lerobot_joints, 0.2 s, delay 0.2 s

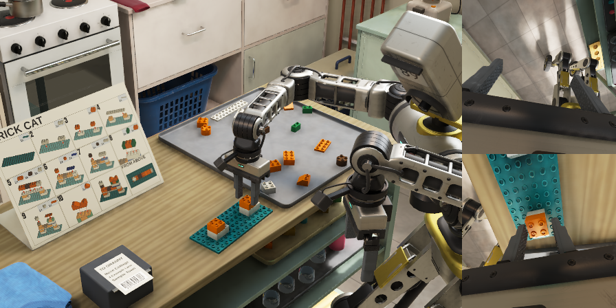R joints 88 36 -88 96 -91 91 14, 463 -139 54, 0 0 -100, 72 -69 -1, 40. L joints 5 121 19 106 127 -102 23, 319 377 283, 0 0 -100, 0 -100 0, 110. Torso joints 309. Base. Camera 631 1316 1081, -7 -85 -52, -100 9 0
{"right_j1.pos": 88.5, "right_j2.pos": 35.8, "right_j3.pos": -88.0, "right_j4.pos": 96.0, "right_j5.pos": -90.8, "right_j6.pos": 91.2, "right_j7.pos": 13.9, "right_grip.pos": 36, "left_j1.pos": 4.8, "left_j2.pos": 121.0, "left_j3.pos": 18.6, "left_j4.pos": 105.7, "left_j5.pos": 127.0, "left_j6.pos": -101.5, "left_j7.pos": 23.5, "left_grip.pos": 100, "t1.pos": 309.2, "forward.pos": 0.0, "left.pos": 0.0, "turn_left.pos": 0.0}

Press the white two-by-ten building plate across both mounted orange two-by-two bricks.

{"right_j1.pos": 90.9, "right_j2.pos": 45.6, "right_j3.pos": -85.0, "right_j4.pos": 100.8, "right_j5.pos": -89.2, "right_j6.pos": 92.6, "right_j7.pos": 15.6, "right_grip.pos": 36, "left_j1.pos": 4.8, "left_j2.pos": 121.0, "left_j3.pos": 18.5, "left_j4.pos": 105.8, "left_j5.pos": 126.9, "left_j6.pos": -101.4, "left_j7.pos": 23.5, "left_grip.pos": 100, "t1.pos": 309.3, "forward.pos": 0.1, "left.pos": 0.1, "turn_left.pos": 0.0}
